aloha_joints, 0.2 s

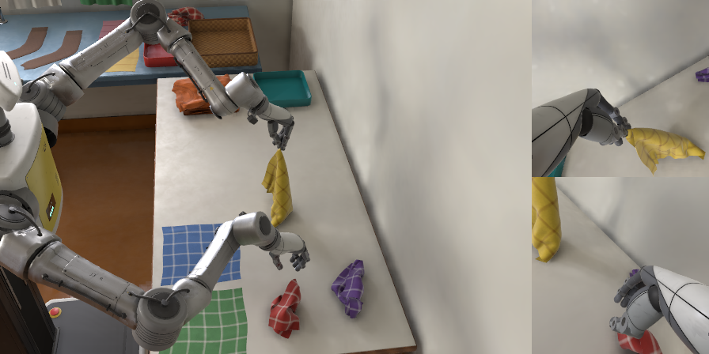R joints 64 45 -73 95 43 -59 61, 744 -126 66, 0 0 -100, 97 24 0, 26, tips 15 29 134, 25 72 135, 7 72 135, -11 72 132. L joints 107 55 -112 100 69 -52 87, 763 195 240, 0 0 -100, -99 -14 0, 0, tips 19 -52 133, 28 -58 137, 5 -40 129, -11 -51 131. Torso joints 676. Base. Camera 537 -1078 1288, 11 73 -68, 99 -13 2
[1.866, 0.963, -1.957, 1.746, 1.196, -0.909, 1.516, 0.00, 0.019, -0.052, 0.133, 0.028, -0.058, 0.137, 0.005, -0.040, 0.129, -0.011, -0.051, 0.131, 1.115, 0.780, -1.271, 1.666, 0.744, -1.030, 1.059, 0.25, 0.015, 0.029, 0.134, 0.025, 0.072, 0.135, 0.007, 0.072, 0.135, -0.011, 0.072, 0.132, 0.676, 0.000, 0.000, 0.000]

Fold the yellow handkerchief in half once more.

[1.863, 0.963, -1.958, 1.744, 1.192, -0.906, 1.517, 0.00, 0.024, -0.092, 0.107, 0.017, -0.026, 0.120, 0.005, -0.038, 0.128, -0.011, -0.051, 0.131, 1.115, 0.780, -1.271, 1.666, 0.744, -1.030, 1.059, 0.25, 0.015, 0.029, 0.134, 0.025, 0.072, 0.135, 0.007, 0.072, 0.135, -0.011, 0.072, 0.132, 0.676, 0.000, 0.000, 0.000]
